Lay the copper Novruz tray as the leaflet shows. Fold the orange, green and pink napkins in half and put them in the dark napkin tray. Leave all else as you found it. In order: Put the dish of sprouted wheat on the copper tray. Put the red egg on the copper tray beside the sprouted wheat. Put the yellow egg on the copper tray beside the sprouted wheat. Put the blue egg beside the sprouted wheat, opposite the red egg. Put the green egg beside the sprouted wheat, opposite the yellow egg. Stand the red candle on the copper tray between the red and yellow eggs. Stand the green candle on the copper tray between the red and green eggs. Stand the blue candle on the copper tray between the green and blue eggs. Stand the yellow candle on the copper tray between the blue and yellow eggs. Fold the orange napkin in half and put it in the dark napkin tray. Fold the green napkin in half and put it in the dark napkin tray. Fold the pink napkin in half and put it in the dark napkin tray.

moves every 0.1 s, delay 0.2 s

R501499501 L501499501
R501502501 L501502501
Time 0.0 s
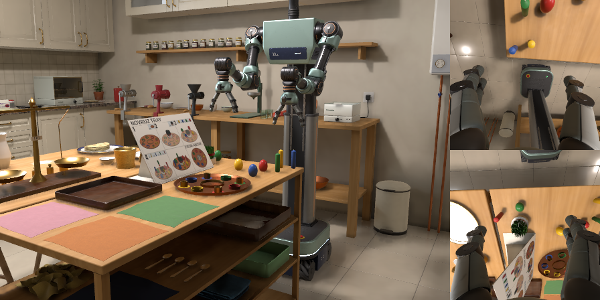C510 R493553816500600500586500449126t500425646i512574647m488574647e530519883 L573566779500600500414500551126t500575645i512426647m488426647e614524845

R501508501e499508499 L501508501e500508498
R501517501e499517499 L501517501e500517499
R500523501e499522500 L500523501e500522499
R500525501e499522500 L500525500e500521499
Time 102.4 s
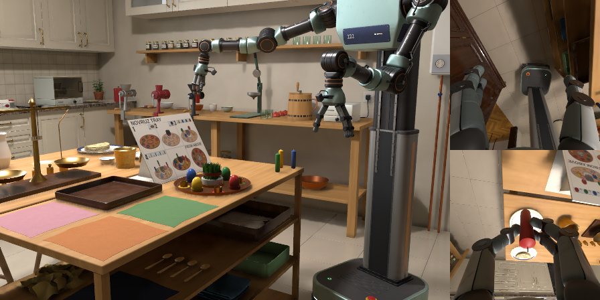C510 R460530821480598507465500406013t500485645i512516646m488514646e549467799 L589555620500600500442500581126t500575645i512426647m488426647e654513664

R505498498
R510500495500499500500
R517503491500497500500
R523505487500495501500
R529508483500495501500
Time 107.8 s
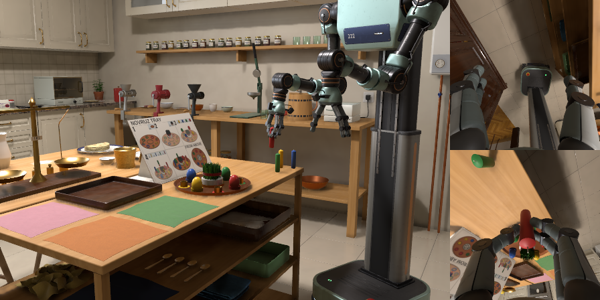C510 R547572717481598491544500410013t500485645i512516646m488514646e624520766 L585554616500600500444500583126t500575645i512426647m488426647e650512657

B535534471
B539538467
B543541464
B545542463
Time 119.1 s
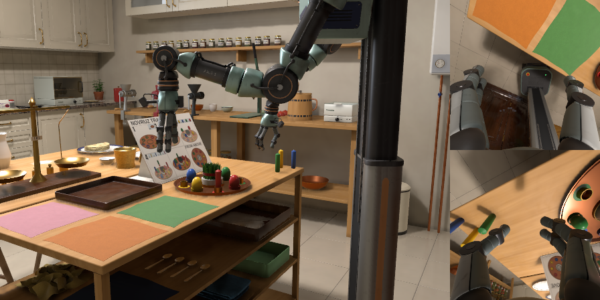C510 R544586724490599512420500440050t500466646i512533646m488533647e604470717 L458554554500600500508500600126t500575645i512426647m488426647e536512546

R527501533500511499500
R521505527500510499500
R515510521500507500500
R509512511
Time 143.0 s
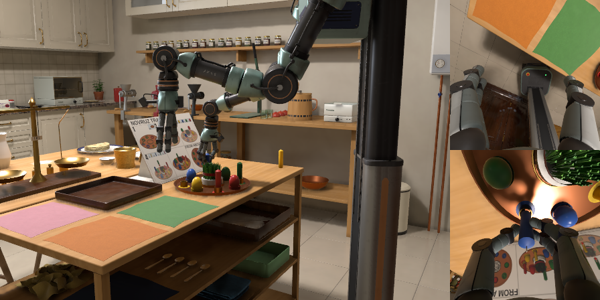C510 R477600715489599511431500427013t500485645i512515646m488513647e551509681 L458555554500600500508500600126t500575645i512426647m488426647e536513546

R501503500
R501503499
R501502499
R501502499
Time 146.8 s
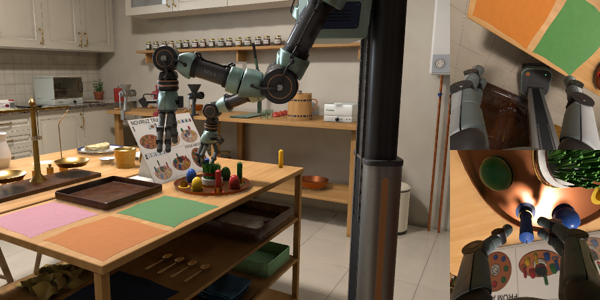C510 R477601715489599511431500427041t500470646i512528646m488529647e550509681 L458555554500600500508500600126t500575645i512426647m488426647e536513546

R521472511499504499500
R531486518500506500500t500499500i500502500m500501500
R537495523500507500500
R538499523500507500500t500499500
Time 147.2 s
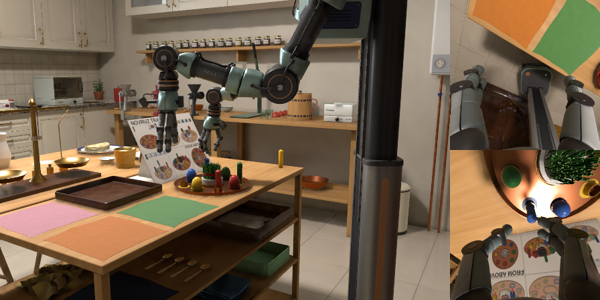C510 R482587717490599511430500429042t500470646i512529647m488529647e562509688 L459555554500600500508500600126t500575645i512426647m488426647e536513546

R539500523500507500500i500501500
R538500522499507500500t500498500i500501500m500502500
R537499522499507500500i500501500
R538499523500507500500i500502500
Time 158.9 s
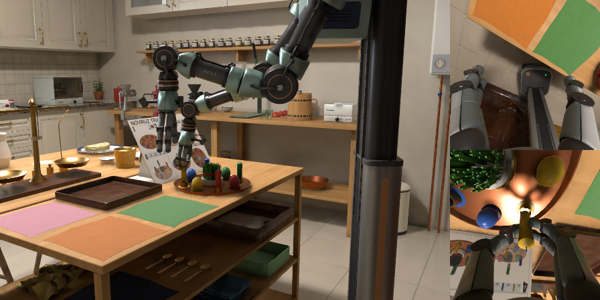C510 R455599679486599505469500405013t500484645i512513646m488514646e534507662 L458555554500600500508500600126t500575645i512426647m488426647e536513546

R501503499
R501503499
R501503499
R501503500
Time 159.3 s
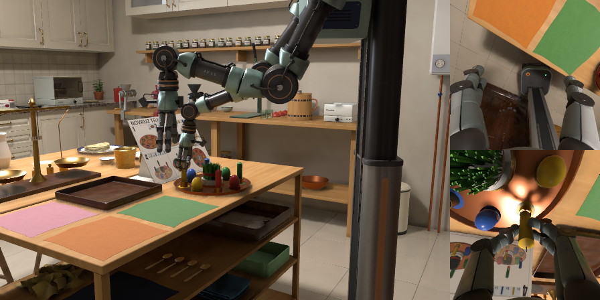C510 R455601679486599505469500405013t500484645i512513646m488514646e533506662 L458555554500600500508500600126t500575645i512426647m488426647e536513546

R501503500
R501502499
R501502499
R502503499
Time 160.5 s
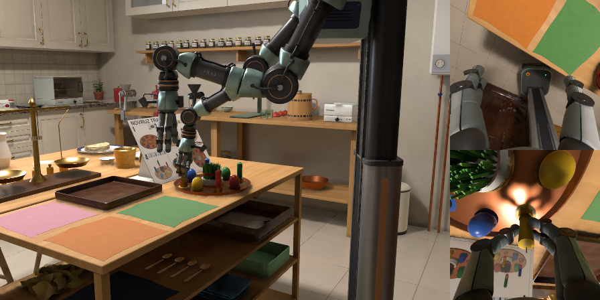C510 R455606679486599505469500405013t500484645i512513646m488514646e527502662 L459554554500600500508500600126t500575645i512426647m488426647e536513546

hold
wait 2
Rt500508497i500494498
Rt500503499i500498499m500497499
Rt500499500i500501500m500501500
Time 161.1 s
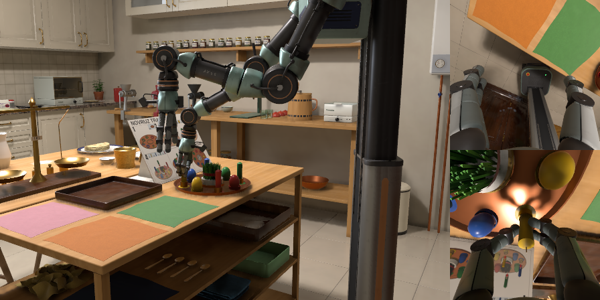C510 R455606679486599505469500405013t500484645i512513646m488514646e527502662 L458554554500600500508500600126t500575645i512426647m488426647e536513546

Rt500498500i500502500m500502500
Rt500497500i500503500m500503500
Rt500496500i500504500m500504500
Rt500490500i500512500m500512500
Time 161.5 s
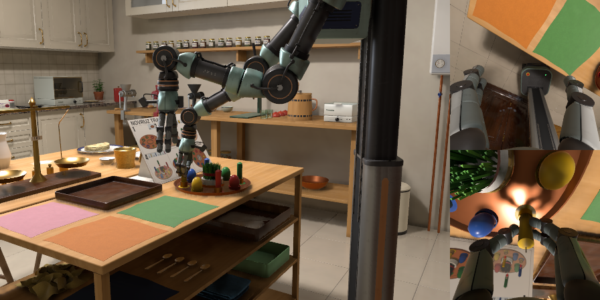C510 R455606679486599505469500405017t500481645i512515646m488516647e527502662 L458555554500600500508500600126t500575645i512426647m488426647e536513546

Ri500512500
hold
hold
hold
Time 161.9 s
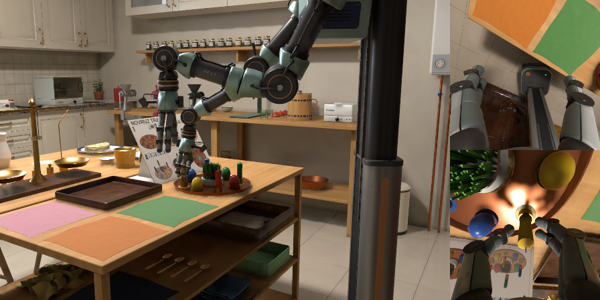C510 R455606679486599505469500405037t500472645i512526646m488526647e527502662 L458555554500600500508500600126t500575645i512426647m488426647e536513546

Rm500501500
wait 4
R502498500
hold
hold
hold
R502495499 L500499500500502500500t500498501i500502501m500502501
R502491499 L499498501500504500500t500493503i500505502m500505502
R503485499 L497497503500507500500t500495500i500505500m500505500
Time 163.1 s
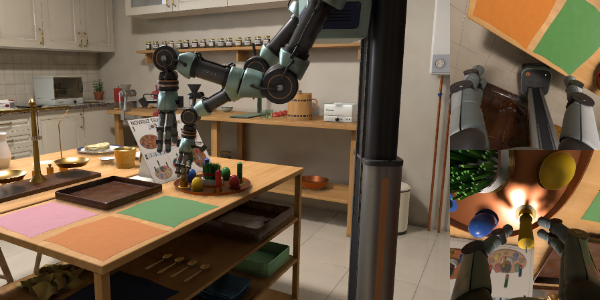C510 R455606679486599505469500405040t500471645i512528646m488528647e527502662 L458555554500600500508500600126t500575645i512426647m488426647e536513546

R503478499 L495496504500510501500t500493499i500507499m500507499
R504474499 L494495505501513501500t500497500i500500499m500500499
R504472499 L494495506501514500500t500491502i500506502m500506502
R503470497 L492495507500515500500t500497499i500506500m500506500
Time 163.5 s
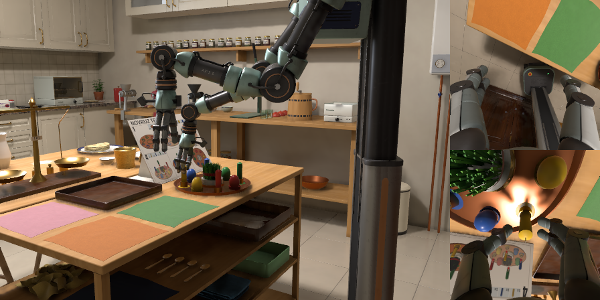C510 R456600679486599505469500405040t500471645i512528646m488528647e534507662 L457554555500600500518500598118t500568647i512433647m488433647e535512547

R501472496 L492495506500515501500t500493498i500510499m500510499
R499474493500503500500 L492495506501515501500t500494498i500508498m500508498
R498477489499508499500 L493495505501515500500t500493499i500509499m500509499
R496478484498512499500 L493495505500515500500t500494500i500504500m500504500
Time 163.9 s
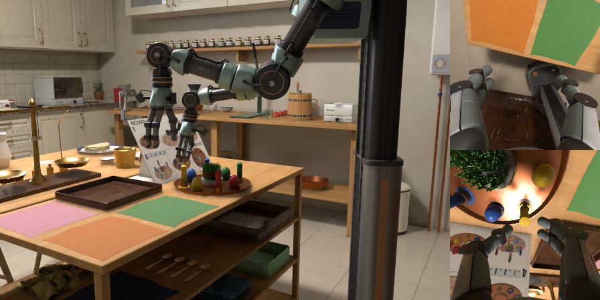C510 R456588678486599505469500405040t500471645i512528646m488528647e541511662 L453552558500600500539500592104t500561646i512440648m488440648e531510548

R494480481498514499500 L494495505500514500500t500494500i500505500m500505500
R493481479498515499500 L493495505501513501500t500501500i500504500m500504500
R493482478498515498500t500499500 L494495505501513501500t500494501i500511500m500511500
R493481478498515498500 L493495505500513501500t500498500i500504500m500504500
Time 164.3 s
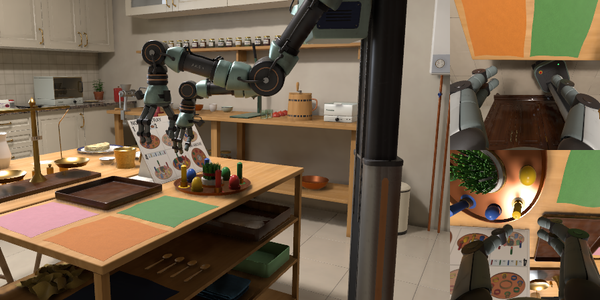C510 R454579672488599505455499411040t500471645i512528646m488528647e540511659 L450550560500600501558499581088t500553646i512448647m488448647e527507549

R493482478498516499500 L493495506500514500500t500497500i500504500m500504500
R493483479498515499500 L494496506501513500500t500498499i500501500m500501500
R493482479498515499500 L494495506501513501500t500497499i500503500m500503500
R493481479498515499500 L494495505500514501500t500496500
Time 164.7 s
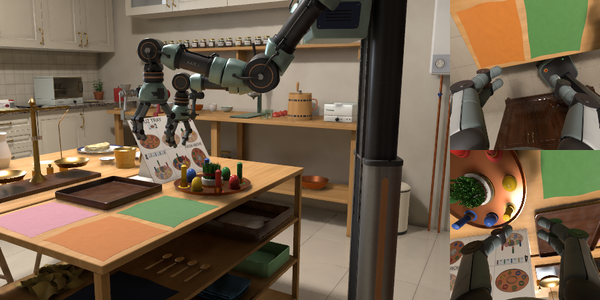C510 R451572663491600504435497424041t500470645i512528646m488528647e536509653 L446549563500600501573499568078t500550646i512455647m488455647e524505550

R494482479498515499500i500501500m500501500 L494495505500513500500t500496500i500504500m500504500
R494483479498515498500 L494496505500513500500t500496500
R493482479498515498500 L493495505501514501500t500496500i500504500m500504500
R493482479498515499500 L493495505501514501500t500495500
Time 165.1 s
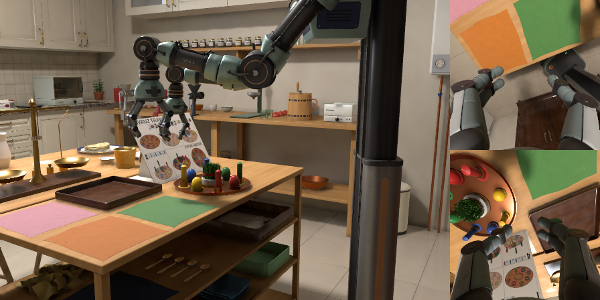C510 R448564654493600503420496440041t500470645i512528646m488529647e532507648 L443547565500600502585499552071t500546645i512458647m488458647e521502551

R493481479498516499500 L493495505500513500500t500495500i500504500m500504500
R493482478498515499500 L494495506500513500500t500495500
R494483479498515499500t500499500 L494495505500513501500t500496500i500504500m500504500
R494482479498515499500 L494495505501513501500
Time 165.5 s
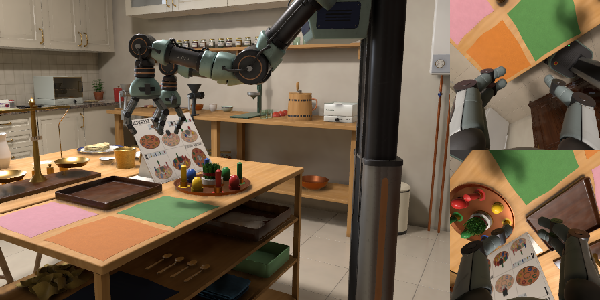C510 R444557645496600501408497461042t500470645i512529646m488529647e527503643 L439546568500600503594499534062t500541645i512461647m488461647e517499552

R493481479498515499500 L494495506501514500500t500495500i500504500m500504500
R493482480498515499500 L494495505500514500500t500487498i500509499m500509499
R494483480498515498500 L494496505500513501500t500498500i500501500m500501500
R495484482498513499500 L495496505501511501500t500495499i500505499m500505499
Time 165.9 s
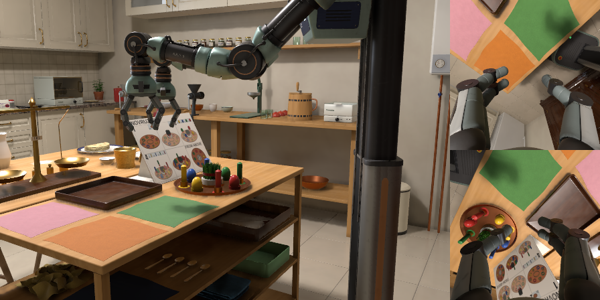C510 R441550636498600499402498482043t500469645i512529646m488529647e522498638 L436544570500600504599499514054t500536645i512465647m488465647e514496552

R495486484499511499500 L496496505501510500500t500502501i500501500m500501500
R497490488499508499500 L497496503500507500500
R499493493499505500500 L499497501500504500500
L500498501
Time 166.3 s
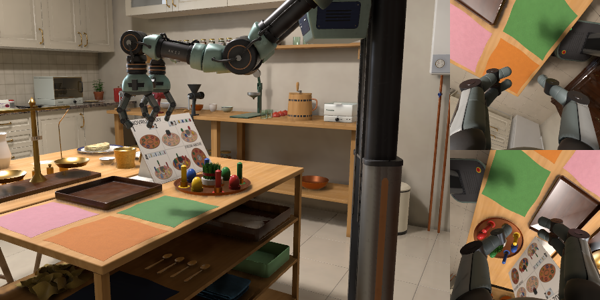C510 R438543628500600497400500503043t500469645i512529646m488529647e518493634 L433543573500600504600500496042t500530645i512471646m488471646e511493553

L501499500500501501500
R502499500500500500500 L502499500
L502499500500500500500
hold
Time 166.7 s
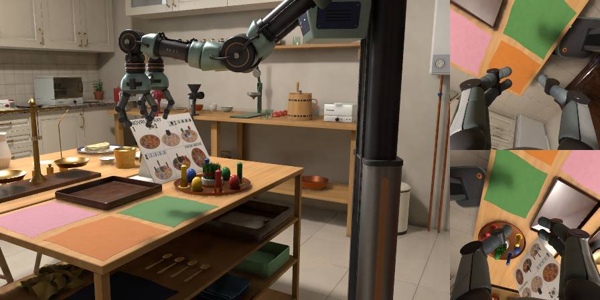C510 R437542626500600496400500507043t500469645i512529646m488529647e517492633 L432542573500600504600500492044t500531646i512470646m488470646e510492553

R501499500
hold
hold
R501499501 L503498500
hold
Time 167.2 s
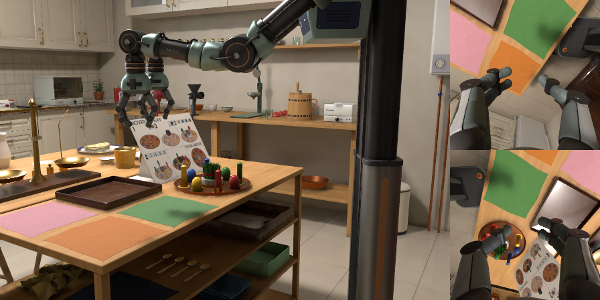C510 R437542626500600496400500507043t500469645i512529646m488529647e517492633 L432542573500600504600500492044t500531646i512470646m488470646e510492553

L503498500
hold
hold
hold
B500502499
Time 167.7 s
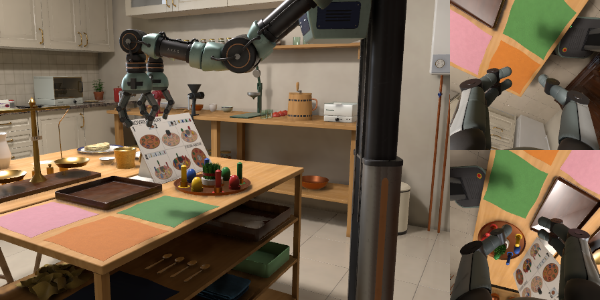C510 R437542626500600496400500507043t500469645i512529646m488529647e517492634 L433542573500600504600500492044t500531646i512470646m488470646e511492553

B500507496
B501515492
R502499498 B501524488
B501532483
B502540479
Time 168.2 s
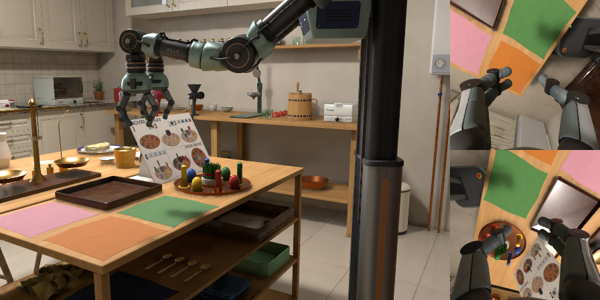C510 R437542626500600496400500508043t500469645i512529646m488529647e517492631 L433542573500600504600500491044t500531646i512470646m488470646e510492551

B503546476
L501499498 B503552473
B503556470
B504561468
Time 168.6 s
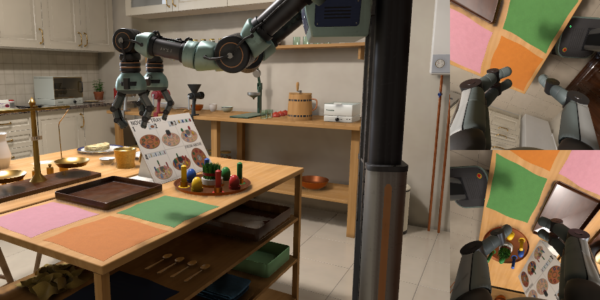C510 R438542618499600496401500514043t500469645i512529646m488529647e518492619 L430542565501600504599500485044t500531646i512470646m488470646e505492540

B505565466
B505568463
B505570462
B505572462
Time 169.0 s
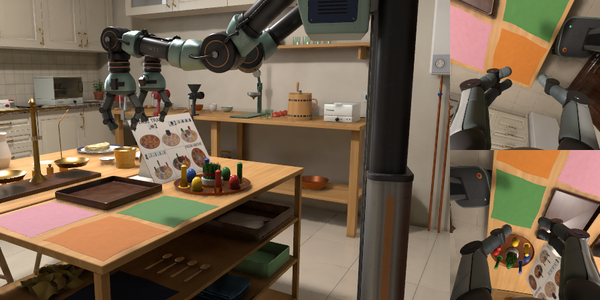C510 R437542607499600496403500524043t500469645i512529646m488529647e517492601 L424542555501600504597500476044t500531646i512470646m488470646e497492522

B505572462
B504570462
B504570463
B504567465
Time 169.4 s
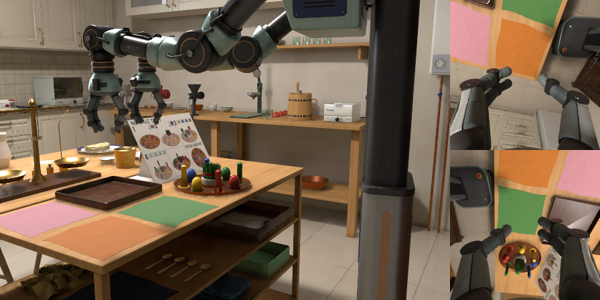C510 R435542594499600496406500535043t500469645i512529646m488529647e514492579 L416542543501600504594500465044t500531646i512470646m488470646e485492503

B504562467
B504557469
B504552472
B503547475
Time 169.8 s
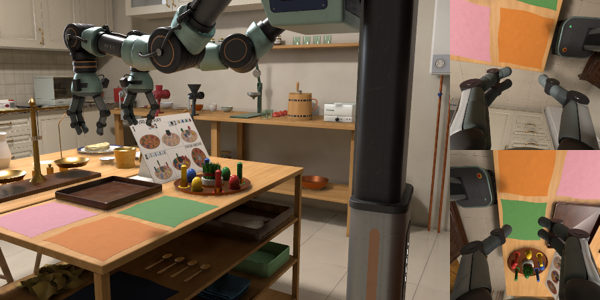C510 R432542581498600497410500544043t500469645i512529646m488529647e509492558 L408542533502600504589500455044t500531646i512470646m488470646e472492486

B502539480
B501531484
B501524487
B501516491
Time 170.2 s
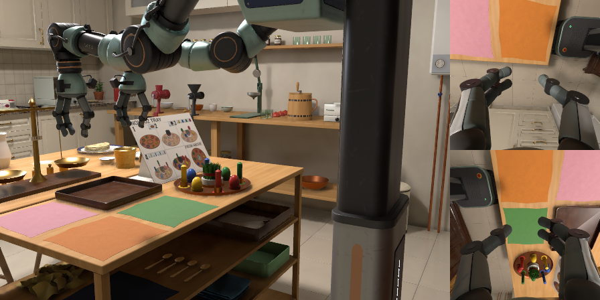C510 R428542573498600497414500551043t500469645i512529646m488529647e503492544 L401542527502600504586500448044t500531646i512470646m488470646e462492475

B500508495
hold
hold
hold
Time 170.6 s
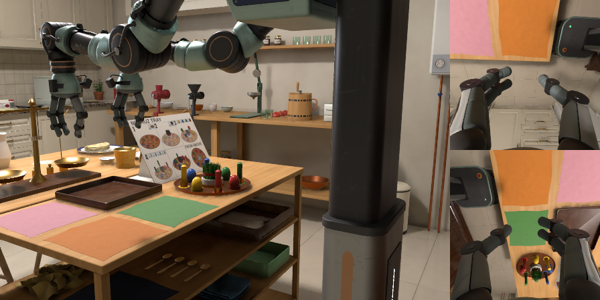C510 R427542570498600497416500554043t500469645i512529646m488529647e501492539 L398542525502600504584500446044t500531646i512470646m488470646e458492471

hold
hold
hold
R501500499 L501500499
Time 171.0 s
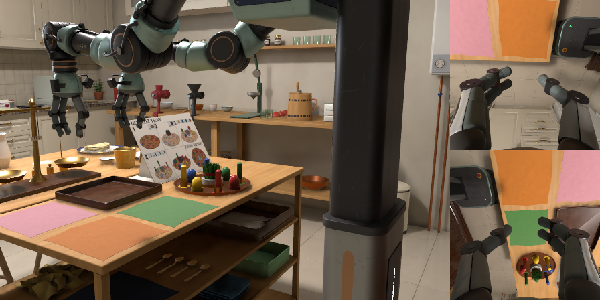C510 R428542571498600497416500554043t500469645i512529646m488529647e502492539 L399542526502600503584500446044t500531646i512470646m488470646e458492471

R502504500e499503502 L502503500e498502501
R502509500e499508502 L502508500e498508501
R502514500e498513502 L501513499e497513501
R501517499e498516502 L501518499e497517500
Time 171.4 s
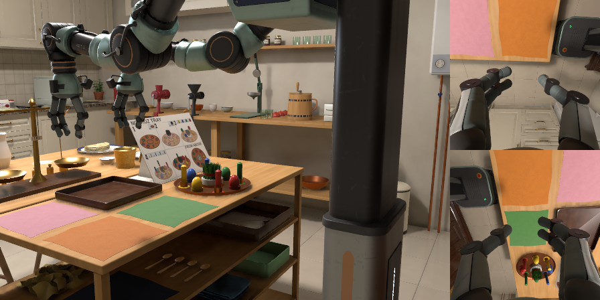C510 R428543570498600497416500554043t500469645i512529646m488529647e502493539 L399543525502600503584500446044t500531646i512470646m488470646e458493471

R501521499e499519502 L501522499e498519500
R501525499e499519502 L501525499e498519500
R501523499e499518502 L501522499e498518500
R501519500e499518502 L501519499e498518500
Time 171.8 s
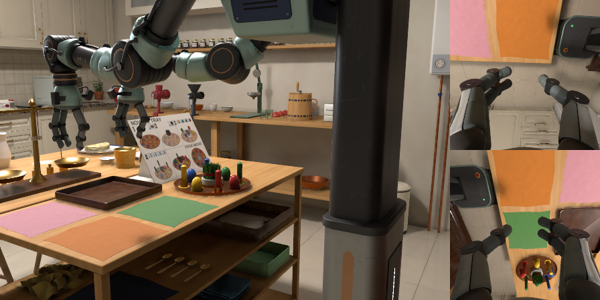C510 R428551570498600497416500554043t500469645i512529646m488529647e502501539 L399551526502600503584500446044t500531646i512470646m488470646e458501471

R501518500e498518502 L501519499e498519501
R502519499e499519502 L501519499e498519501
R502520499e499519502 L501520499e498519501
R501520499e499518502 L501520499e498518501
